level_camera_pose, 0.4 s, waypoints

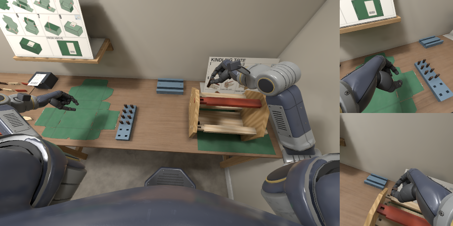R 183 385 384, -40 89 21, 8 -19 98, 0, tips 15 39 124, 16 57 125, 7 45 63, -10 43 56, -22 42 51. L -489 533 346, 50 87 -3, -6 0 -100, 9, tips 15 -30 125, 15 -63 126, 6 -44 75, -10 -40 66, -22 -39 60. Base. Head 4 60. Camera 1604, 0 87 50, 100 0 0
R546596346460589521508481598000t500500500i500500500m500500500r500500500l500500500 L378633337550587497494500400009t500500500i500500500m500500500r500500500l500500500 B500500500 E500500

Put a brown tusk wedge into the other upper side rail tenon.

R582604354462589524509477597000t502510497i501491497r500499500 E499500
